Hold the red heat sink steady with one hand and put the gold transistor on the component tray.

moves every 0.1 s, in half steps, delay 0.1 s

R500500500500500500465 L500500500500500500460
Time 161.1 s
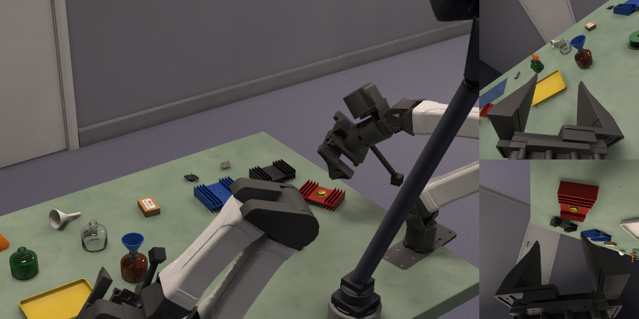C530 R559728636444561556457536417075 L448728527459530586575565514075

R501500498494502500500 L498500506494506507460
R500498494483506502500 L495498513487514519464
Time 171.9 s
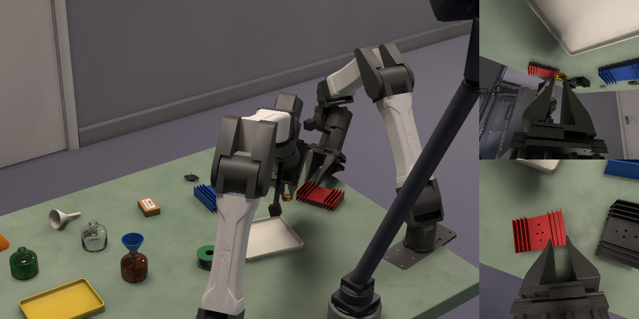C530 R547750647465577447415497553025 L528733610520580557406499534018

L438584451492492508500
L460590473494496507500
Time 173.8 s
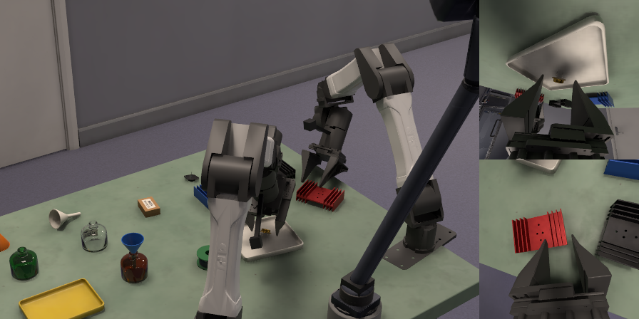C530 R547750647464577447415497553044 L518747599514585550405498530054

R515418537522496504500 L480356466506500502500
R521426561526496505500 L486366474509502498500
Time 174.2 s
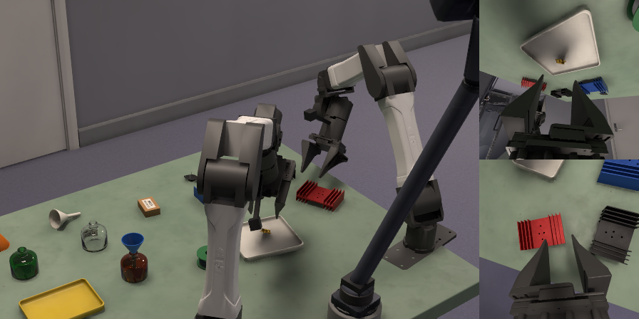C530 R547741651463579452415492552044 L517729595515584553405498530054

R520468567518498503500
R516484541
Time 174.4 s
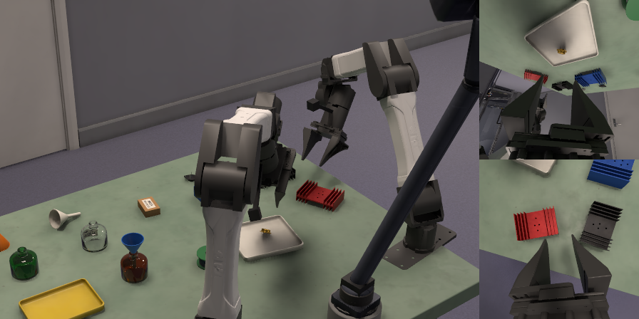C530 R548737658460582459416486552044 L517725594516583554405498531054

R512498518501496496500
L496478499
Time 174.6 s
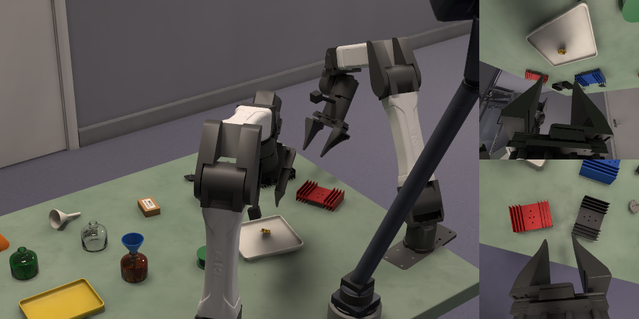C530 R549735662459583462416482552044 L517725593515584553405498531054

L498476501505502497500
hold
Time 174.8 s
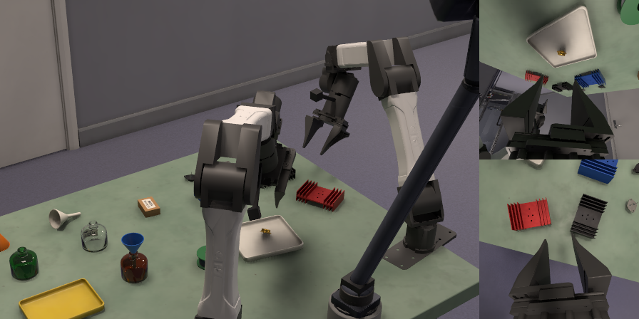C530 R549735662460583462416483552044 L517725593515584552405498531054

hold
hold
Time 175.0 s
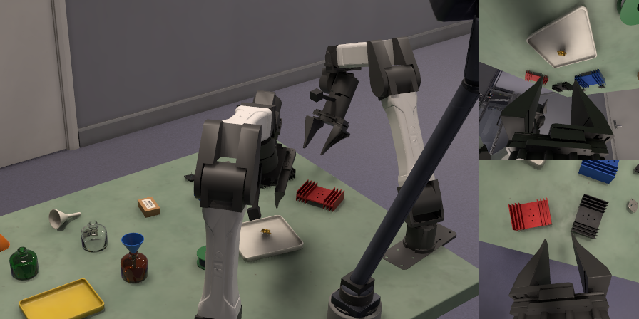C530 R549735662460583462416483552044 L517725593516584552405499531054

hold
hold
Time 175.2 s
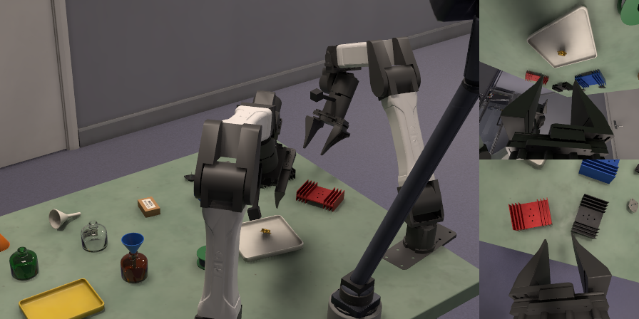C530 R549735662460583462416484552044 L517725593516584552405499531054

hold
hold
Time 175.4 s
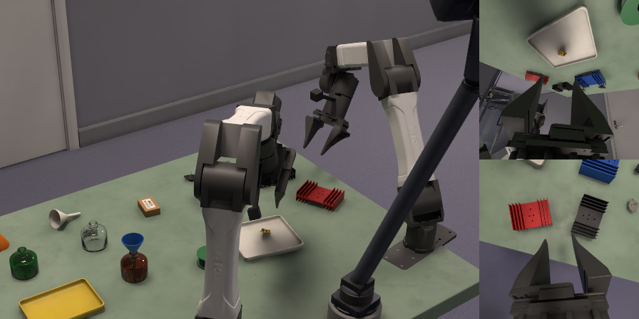C530 R549735662460583462416484552044 L517725593516584552405499531054

hold
hold
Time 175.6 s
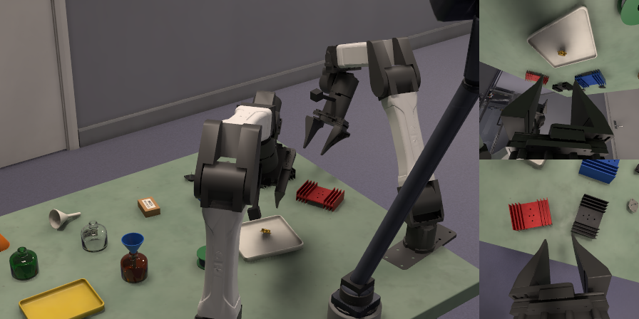C530 R549735662460583462416484552044 L517725593516584552405499531054

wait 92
R506510500497498497500
hold
hold
hold
hold
hold
hold
hold
hold
hold
hold
hold
hold
hold
hold
hold
hold
hold
hold
hold
hold
hold
hold
hold
hold
hold
hold
hold
hold
hold
hold
hold
hold
hold
hold
hold
hold
hold
hold
hold
hold
hold
hold
hold
hold
hold
hold
hold
hold
hold
hold
done
